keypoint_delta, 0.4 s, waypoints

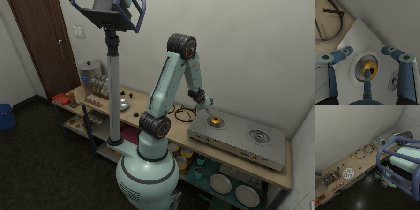R 355 753 1015, 49 76 42, 86 -32 -40, 77, tips 0 -47 146, 39 23 146, -40 23 146. Base. Camera 917, 1 58 81, 100 -1 0

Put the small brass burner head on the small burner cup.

R399522582457502505481492559t500498500i503502500m497501500 B500500500
